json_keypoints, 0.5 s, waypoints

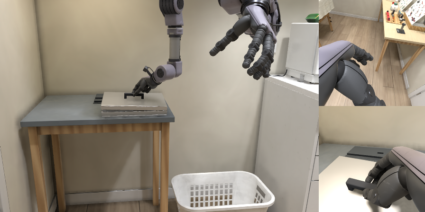R -175 -394 91, 36 -54 -76, -75 -65 11, 11, tips 16 33 124, 21 58 125, 5 58 125, -12 43 56, -28 40 51. L 370 293 369, 50 -42 -76, -49 -86 16, 96, tips 15 12 123, 26 -105 124, 5 -106 125, -16 -106 122, -40 -102 103. Base. Camera 970 504 439, -80 -53 -28, -55 84 1
{"right": {"points": [-218.5, -329.0, 181.2, -163.5, -384.4, 88.8, -186.4, -404.4, 92.2], "thumb": [16.0, 32.7, 123.5], "index": [21.5, 58.5, 125.1], "middle": [5.0, 58.1, 125.0], "ring": [-11.8, 42.8, 55.8], "little": [-27.7, 40.1, 50.6]}, "left": {"points": [310.1, 344.2, 460.1, 341.5, 243.5, 378.6, 398.4, 342.9, 360.3], "thumb": [15.0, 12.0, 123.1], "index": [25.9, -105.5, 124.4], "middle": [5.0, -106.2, 125.3], "ring": [-16.1, -106.4, 121.7], "little": [-39.7, -102.0, 103.2]}, "base": [0.0, 0.0, 0.000]}

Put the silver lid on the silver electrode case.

{"right": {"points": [-222.3, -338.3, 172.9, -168.8, -390.5, 78.4, -183.9, -403.7, 79.3], "thumb": [18.7, 51.4, 116.6], "index": [20.5, 47.2, 121.2], "middle": [5.0, 49.6, 121.3], "ring": [-11.7, 42.9, 55.8], "little": [-27.5, 40.2, 50.5]}, "left": {"points": [310.1, 344.2, 460.1, 341.6, 243.5, 378.6, 398.5, 342.9, 360.3], "index": [25.9, -105.4, 124.4]}, "base": [-0.1, -0.1, 0.000]}
